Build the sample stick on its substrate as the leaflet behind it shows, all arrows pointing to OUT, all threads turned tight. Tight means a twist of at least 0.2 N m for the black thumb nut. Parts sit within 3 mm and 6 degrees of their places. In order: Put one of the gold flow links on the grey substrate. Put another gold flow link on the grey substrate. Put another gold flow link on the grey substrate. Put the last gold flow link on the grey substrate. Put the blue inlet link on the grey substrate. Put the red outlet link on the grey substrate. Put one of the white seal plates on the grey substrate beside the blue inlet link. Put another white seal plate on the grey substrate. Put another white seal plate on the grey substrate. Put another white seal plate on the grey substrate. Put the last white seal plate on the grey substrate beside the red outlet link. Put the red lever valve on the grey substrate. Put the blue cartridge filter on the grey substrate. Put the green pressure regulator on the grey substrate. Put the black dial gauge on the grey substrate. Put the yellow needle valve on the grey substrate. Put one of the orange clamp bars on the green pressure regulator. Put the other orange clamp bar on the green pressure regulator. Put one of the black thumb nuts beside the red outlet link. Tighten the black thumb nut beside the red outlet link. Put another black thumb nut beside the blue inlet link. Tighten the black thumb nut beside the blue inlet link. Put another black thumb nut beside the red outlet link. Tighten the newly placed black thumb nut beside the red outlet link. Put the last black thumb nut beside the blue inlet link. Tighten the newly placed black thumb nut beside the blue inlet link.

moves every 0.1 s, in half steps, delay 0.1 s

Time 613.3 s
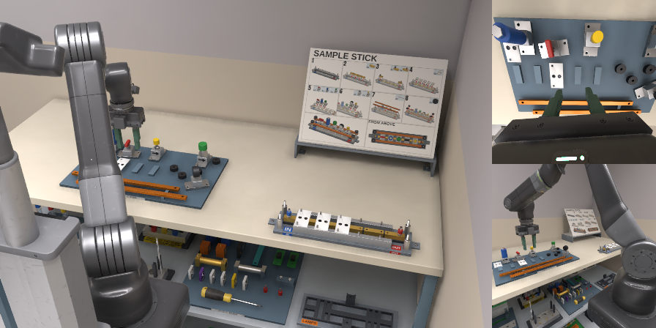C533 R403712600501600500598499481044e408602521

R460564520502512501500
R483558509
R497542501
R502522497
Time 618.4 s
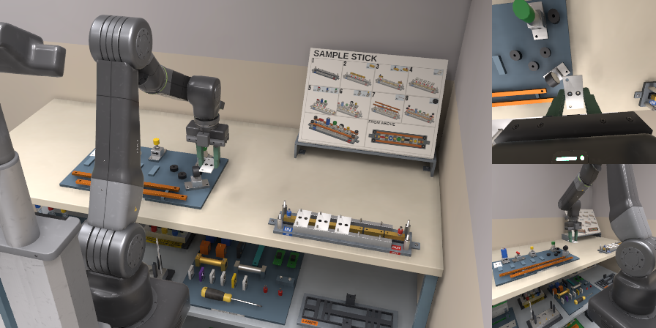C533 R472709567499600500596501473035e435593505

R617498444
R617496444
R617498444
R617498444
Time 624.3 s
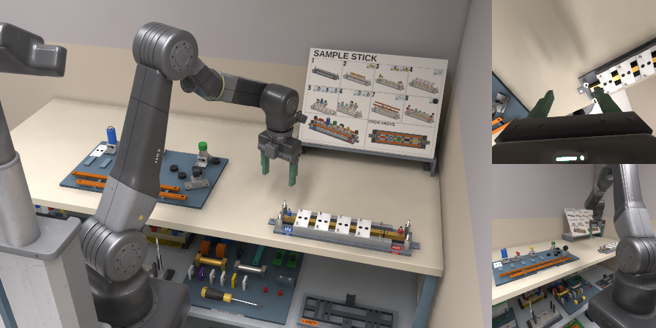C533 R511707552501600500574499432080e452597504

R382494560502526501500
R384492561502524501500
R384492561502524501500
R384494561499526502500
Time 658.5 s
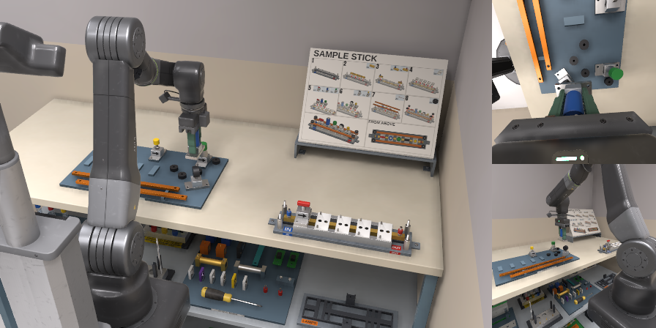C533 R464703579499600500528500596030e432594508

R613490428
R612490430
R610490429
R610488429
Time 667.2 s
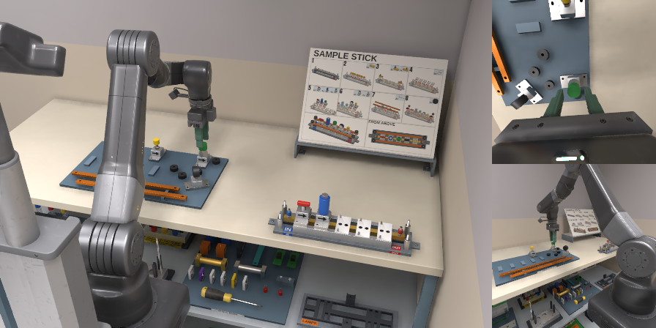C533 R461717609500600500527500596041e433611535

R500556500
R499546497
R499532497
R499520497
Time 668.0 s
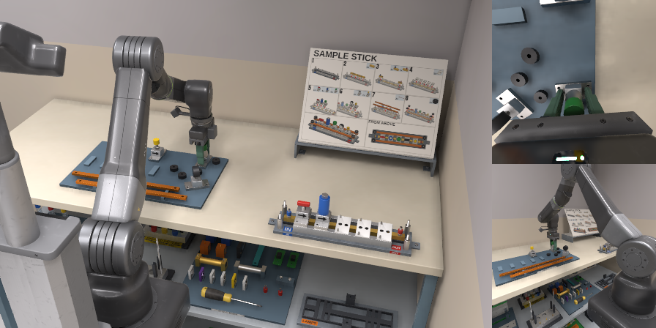C533 R461729609500600500527500596041e434616540

R498498499500500500478
hold
hold
hold
hold
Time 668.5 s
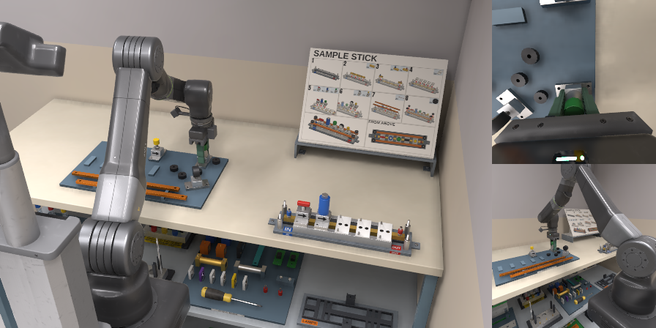C533 R461729610500600500527500596029e434616540

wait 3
R502482497
R504462493
R517438482
R537426466
R561428445
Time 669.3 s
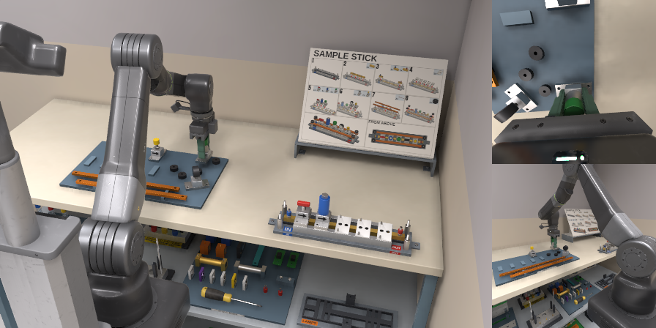C533 R464720607500600500527500596029e435610533

R577438430
R587450421
R590462419
R592468420
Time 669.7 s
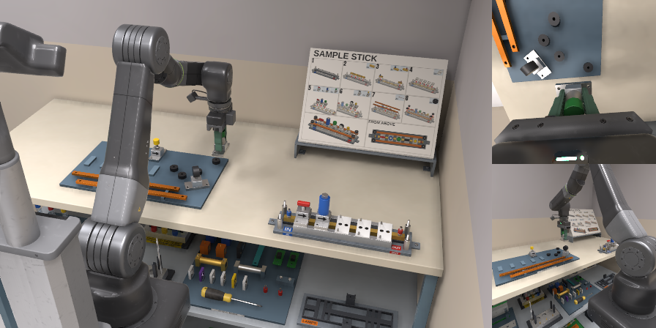C533 R481708592499600501527500596029e442602520

R590472419
R592474417
R592476417
R592476417
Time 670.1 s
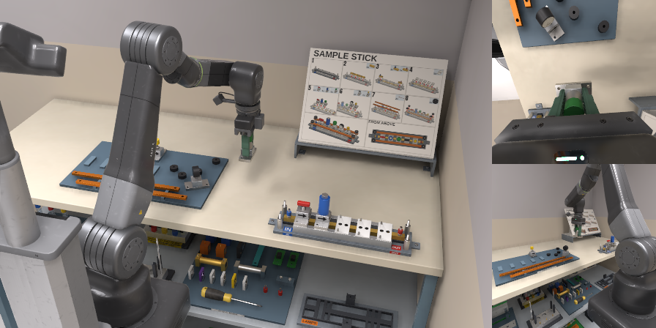C533 R502702574499600500527500596029e449599511

R592476417
R592476417
R592476417
R592476417
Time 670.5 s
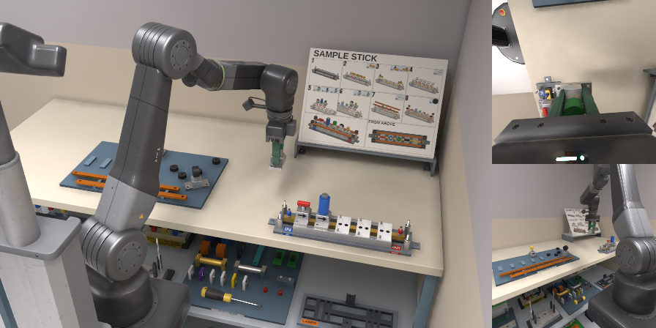C533 R523697555499600500527500596029e457599504

R590480416
R592484417
R590490419
R585506420
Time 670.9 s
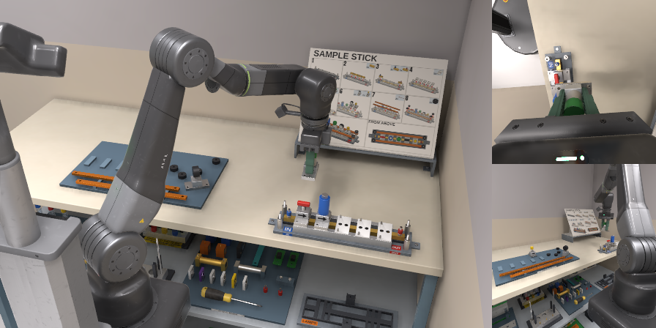C533 R541694539499600500527500596029e465600500

R578520428
R557540448
R532558470
R511574486
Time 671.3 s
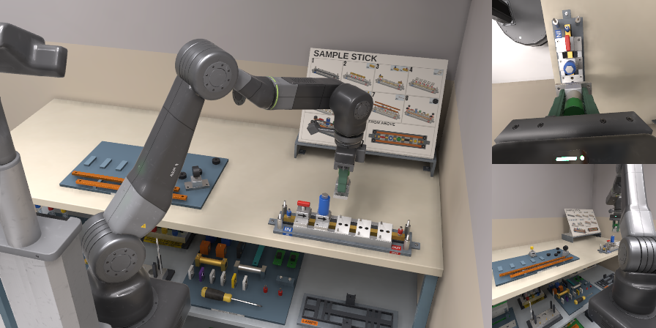C533 R558699524499600500527500596029e477605497

R500580496
R497566501
R497544501
R497518498
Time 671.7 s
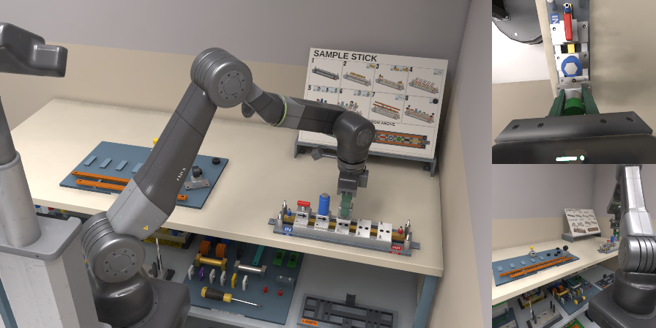C533 R560717522499600500527500596029e484611499

R497502498
hold
hold
hold
hold
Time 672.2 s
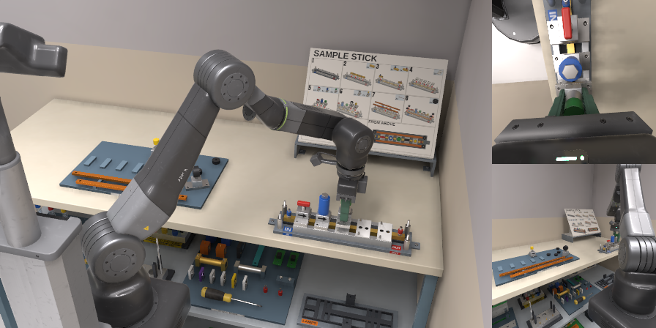C533 R560719522500600500527500596029e484612500

R496496500
R493496500
R496496500
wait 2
R497504498
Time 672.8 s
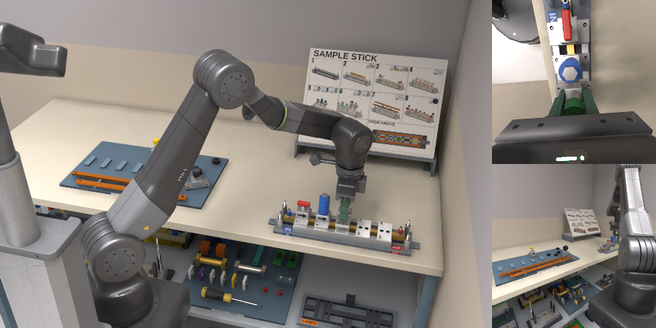C533 R559719523500600500527500596029e484611500

R497512498
R498514499
R498512499
R498508499
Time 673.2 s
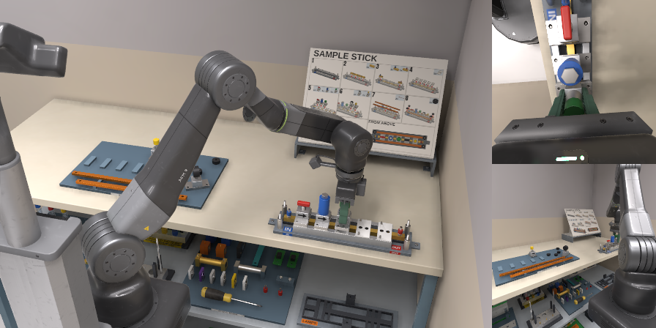C533 R559722523500600500527500596029e485612500

R498504499
hold
R497498498
hold
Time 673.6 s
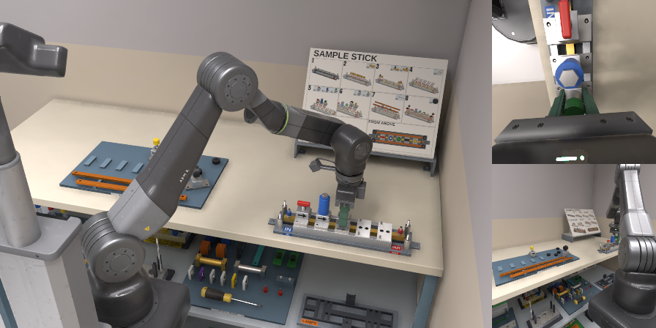C533 R559723522500600500527500596029e485613500

hold
R498498499500502500510
R498498499500502500506
hold
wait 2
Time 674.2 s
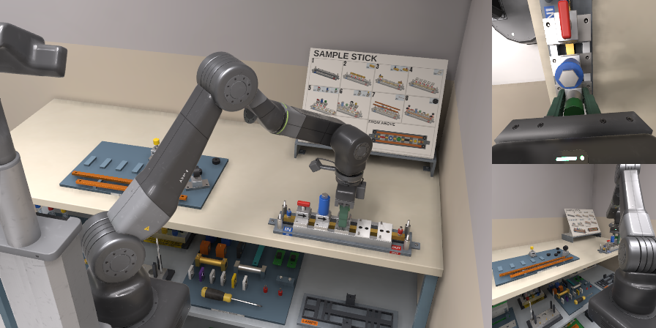C533 R559723522500600500528500596040e485613500

hold
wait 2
R497480498
R497460498
R498444499
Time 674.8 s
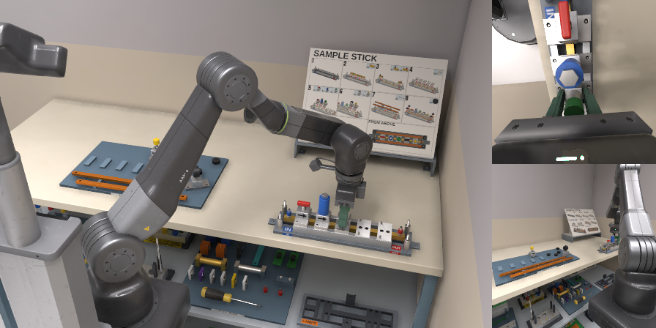C533 R559722522500600500528500596035e485613500

R497440501500500500505
R493434500
R485432505500502500500
R461438519500510500500
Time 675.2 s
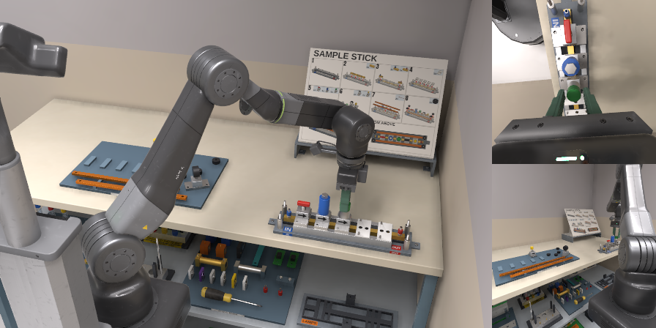C533 R559707523500600500528500596035e478607497

R431450533500520500500
R404466547500528500500
R389484557500532500500
R382498560500534500500
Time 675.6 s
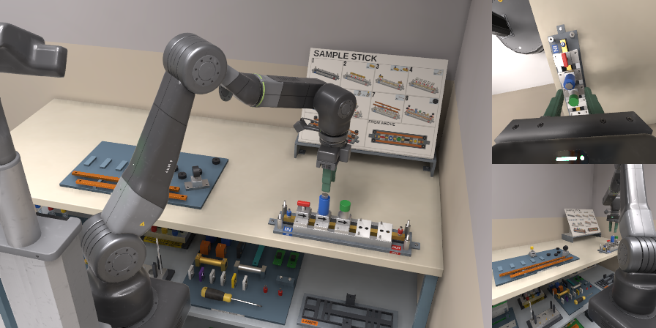C533 R542698532500600500544500590040e464599497

R380506561500536500500
R381512559500536500500
R382516560502534501500
R382516560501534503500
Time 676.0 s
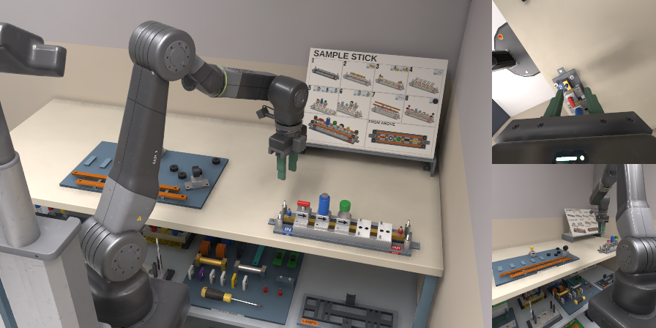C533 R516700545501600500566500575040e450594499

R382516560501534503500
R381518562502534501500
R381518562500536500500
R382518560500536500500
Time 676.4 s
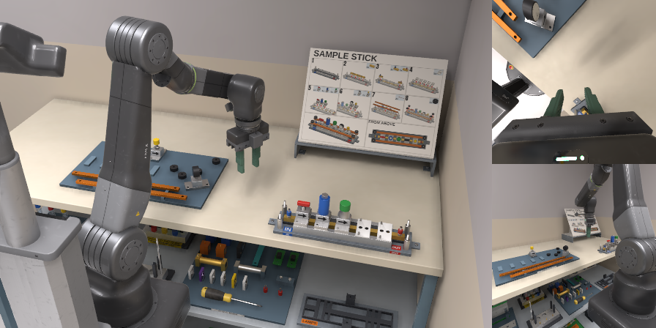C533 R490704559501600500583500555040e439593502

R385518559502534501500
R392520556502532501500
R405520550501528503500
R431520538501520503500
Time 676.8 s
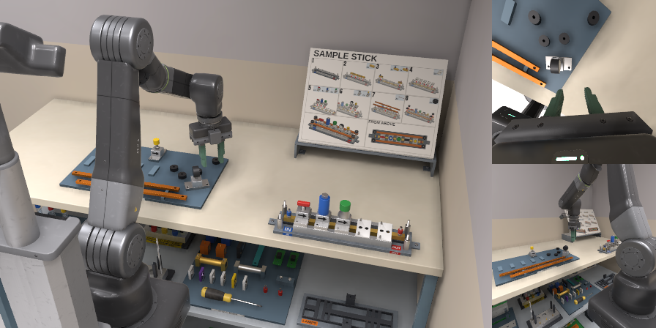C533 R466709572501600500595499532040e431594507

R456516523502514501500
R480508509
hold
R501500498
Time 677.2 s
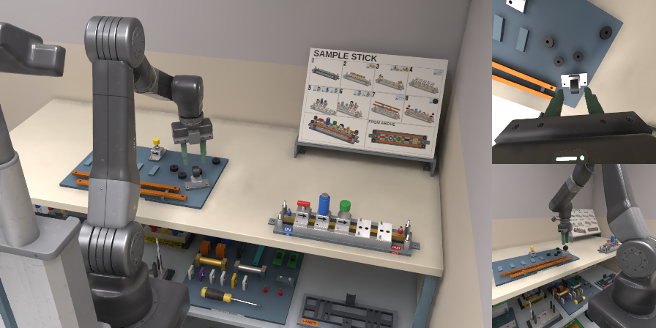C533 R458712577500600500597500524040e429595510

hold
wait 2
R501498498
R502500497
R502500497
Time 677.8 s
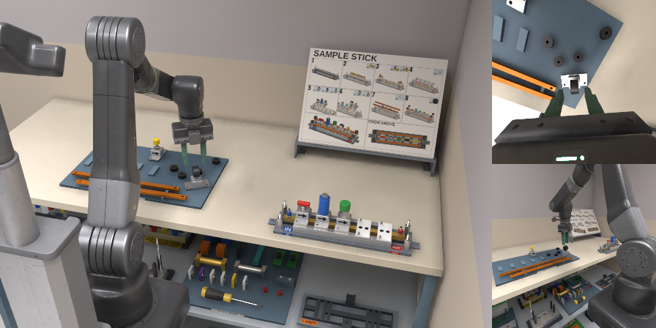C533 R458712577500600500597500524040e430595510

hold
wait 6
R499508497
R499522497
R501542498
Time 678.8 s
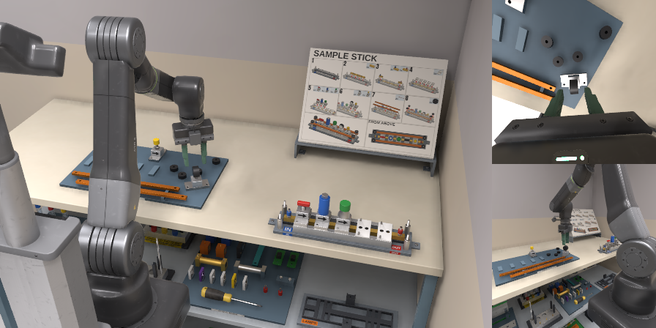C533 R458713577500600500597500524040e430596511

R500556500
R498556499
R499544497
R499530497
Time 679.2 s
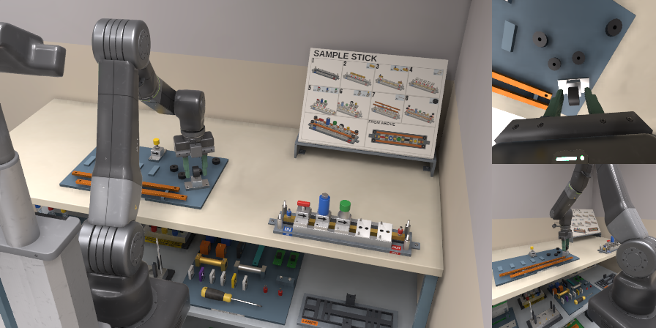C533 R458725577500600500597500524040e431600519

R499520497
R501512498
R501506498
hold
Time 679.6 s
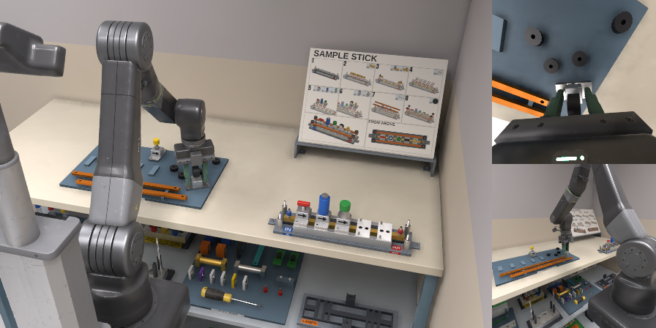C533 R458729577500600500597500524040e432601521

hold
R498498499500500500478
hold
hold
hold
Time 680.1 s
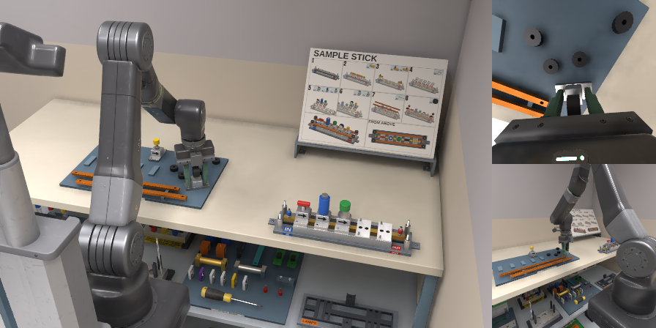C533 R458729577500600500597500524032e432601521

hold
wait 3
R502480497
R506458494500504500500
R526434483500514500500
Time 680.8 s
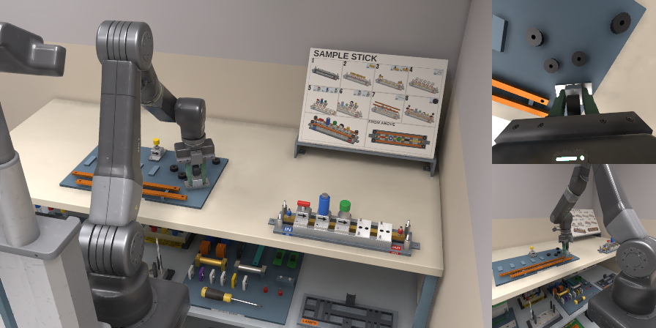C533 R459725576500600500597500523029e431599518

R552422471500528500500
R580426459500542500500
R600440450500552500500
R613454444500558500500
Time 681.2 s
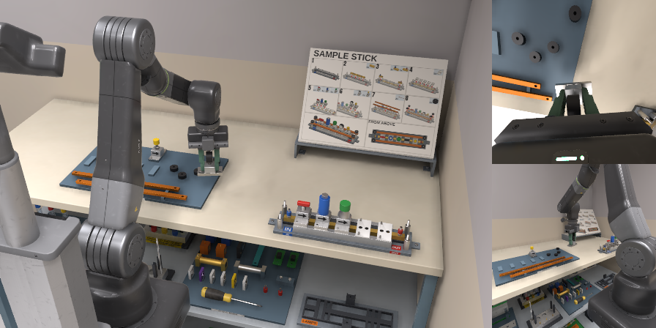C533 R475710568500600500600500493029e436594506

R615462441498560499500
R616470439498560499500
R617472442501562498500
R618474440501562498500
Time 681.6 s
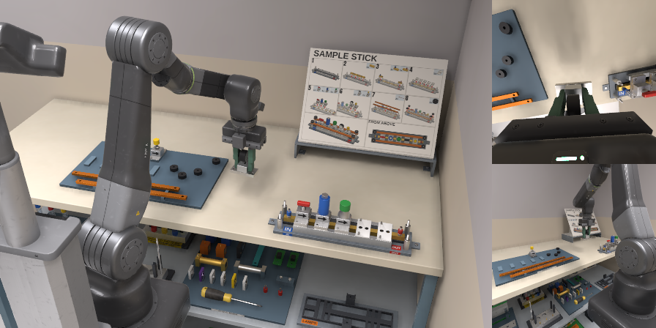C533 R497704557499600500589501455029e443594502

R618476440498562499500
R618476440498562499500
R618476440498562499500
R616476439500562500500
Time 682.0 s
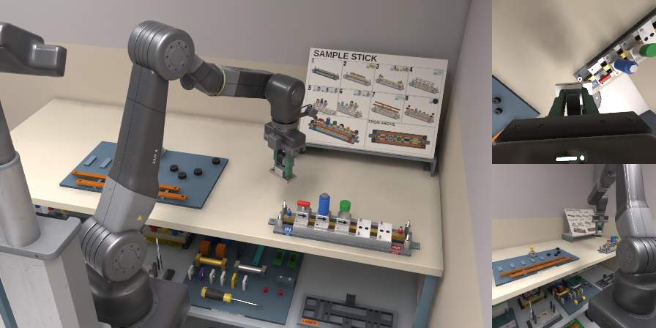C533 R527698542500600500553500415029e457597499

R615478441500562500500
R618482440499562497500
R618488440499562497500
R612498441500560500500
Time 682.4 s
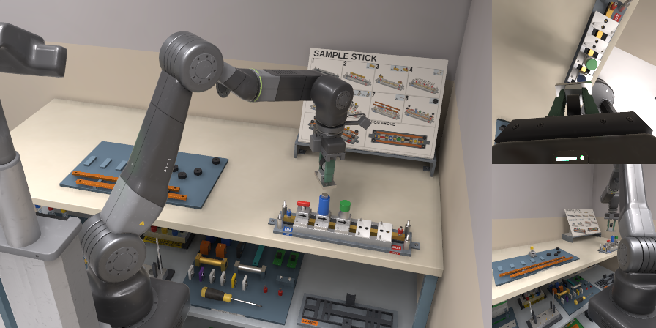C533 R553694529500600500508500400029e472603497

R605512446500556500500
R581534458499544497500
R552554471499528497500
R523576486501514498500
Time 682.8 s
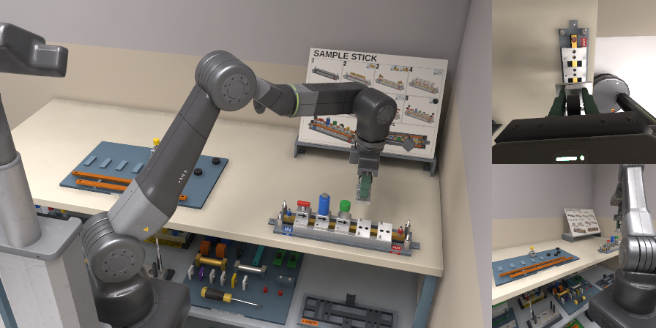C533 R571700520500600500476500403029e484611497

R504586498500504500500
R497572501
R496548500
R497522498
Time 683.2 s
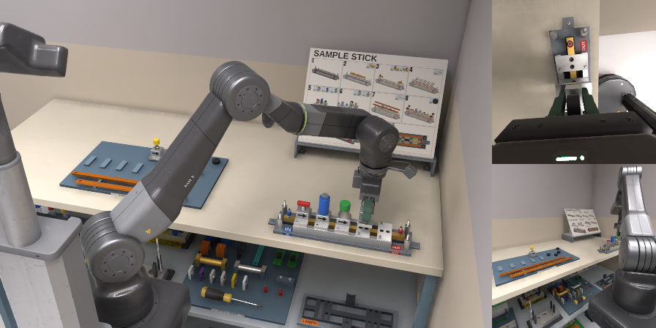C533 R573718519500600500472500404029e492618499

hold
hold
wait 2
R496496500
R495496501
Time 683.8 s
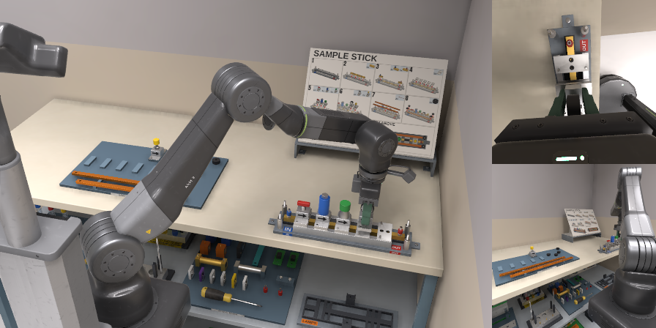C533 R573719519500600500473500404029e492618499

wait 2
R497496498
hold
R498500499
R499508497
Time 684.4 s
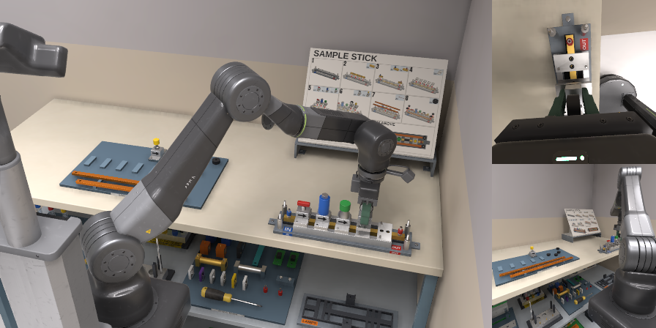C533 R572719519500600500473500404029e492618499

R499514497
R497514498
R497510498
R497506498
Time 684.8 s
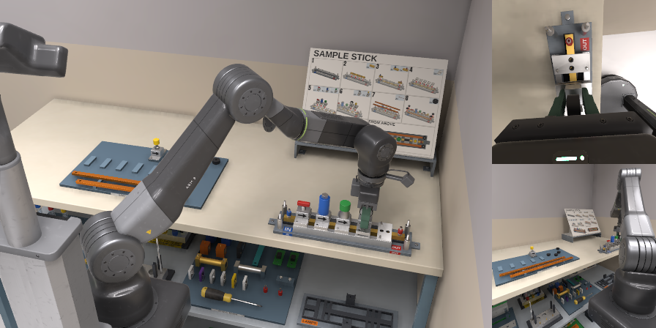C533 R572723519500600500473500404029e493619499

R498502499
hold
hold
hold
R497498498501500498510
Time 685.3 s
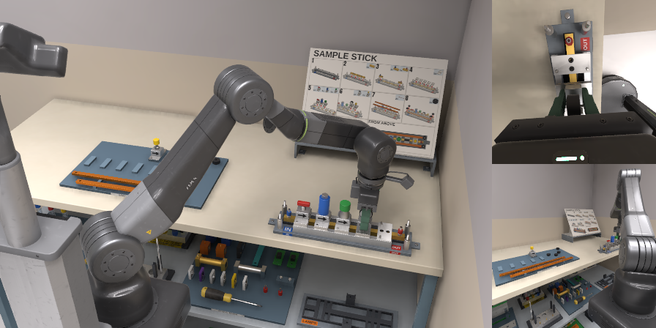C533 R572724519500600500473500404029e494620500

R497498498501500498507
hold
R498498499
hold
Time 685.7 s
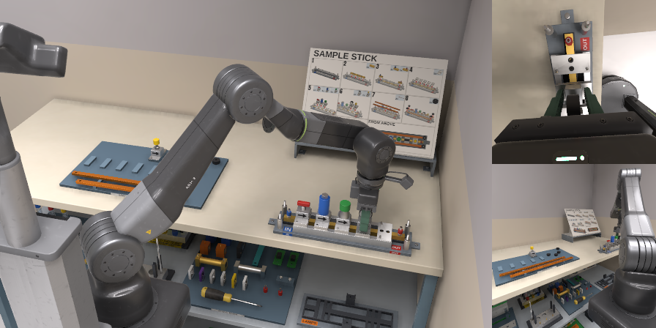C533 R572724519500600500473500404039e493620499

hold
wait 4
R498480499
R498460499
R497436498
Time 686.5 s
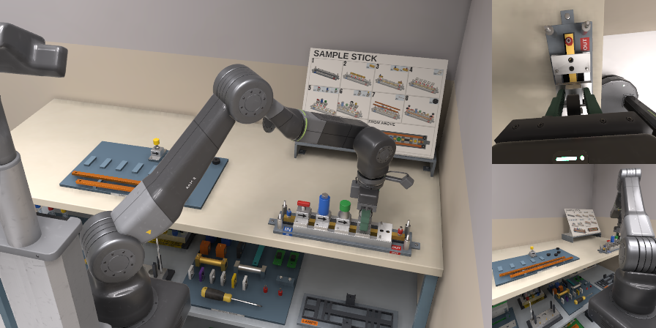C533 R573721519500600500473500404036e492618499

R492420502500500500504
R476420513
R453432528
R425450548
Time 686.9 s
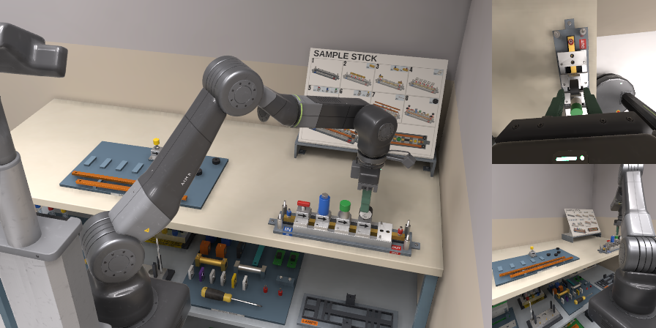C533 R569705521500600500473501404040e484611498

R404466564
R393482569
R391494570
R391502570
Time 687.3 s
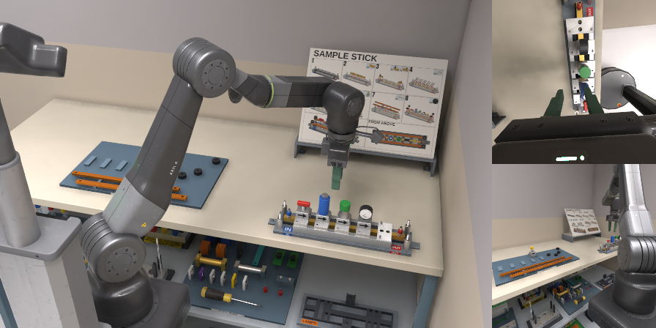C533 R548699535501600500473500404040e469602501

R390506571
R390508571
R392508571
R391508570
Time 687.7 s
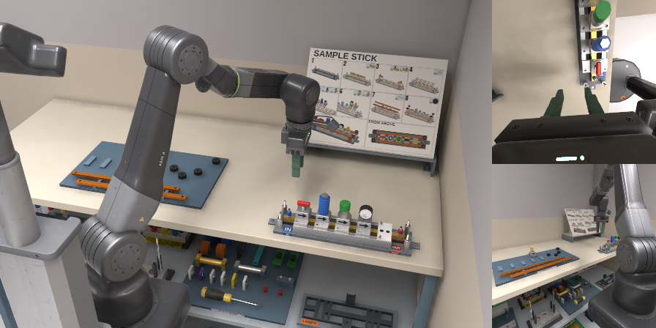C533 R524701551501600500473500404040e456598504

R390510571
R390508571
R392508571
R392508571
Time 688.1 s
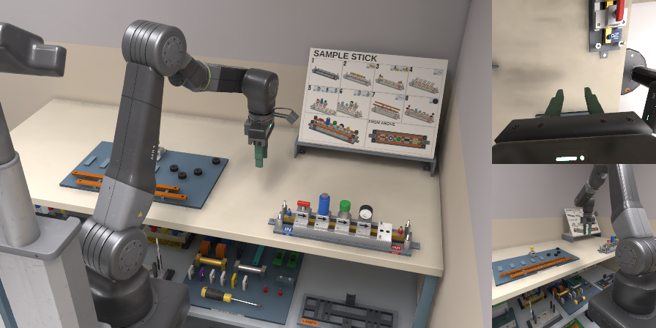C533 R503703566501600500473500404040e448597508

R391510570
R391508570
R392508571
R392510571
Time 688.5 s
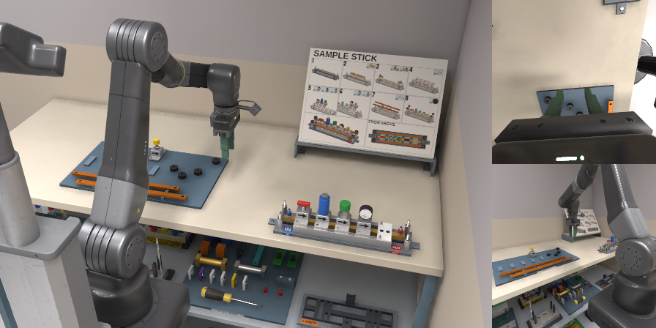C533 R476705584501600500473500404040e436599516

R392510571
R392508571
R392508571
R392510571
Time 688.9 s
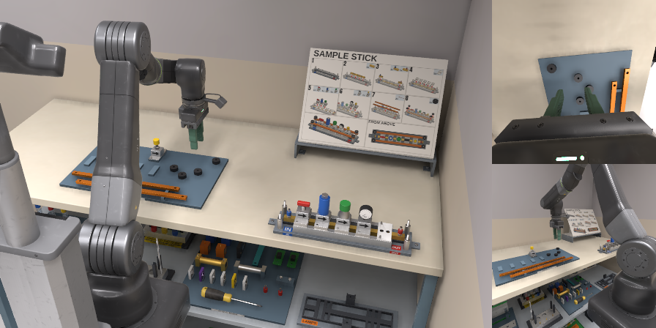C533 R452708600501600500473500404040e426603525

R393512569
R402514563
R415514556
R438514542
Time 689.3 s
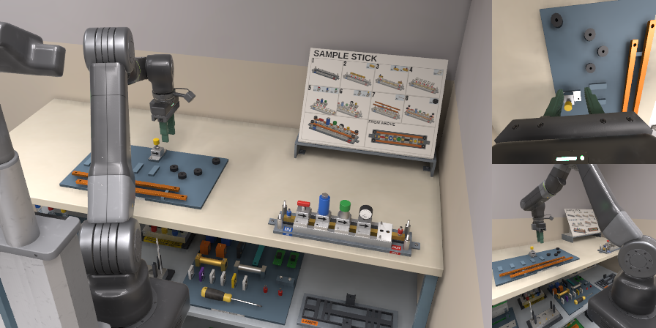C533 R430711615501600500473500404040e417610535

R462512524
R483506509
hold
R501498498
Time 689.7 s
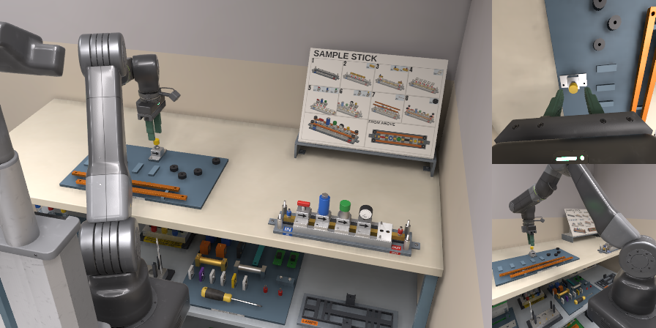C533 R422713620501600500473500404040e414613538

hold
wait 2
R504498498
hold
R504498498
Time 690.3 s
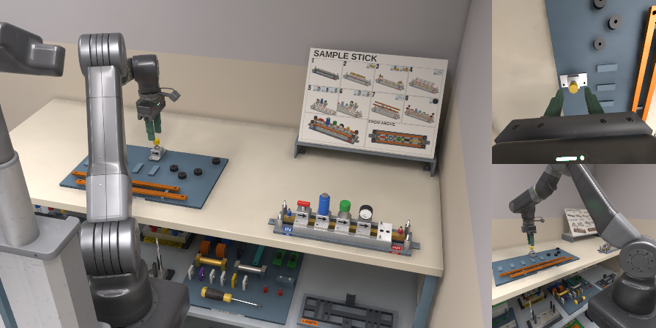C533 R423713620500600500473500404040e414613538

hold
hold
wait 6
R501508498
R501522498
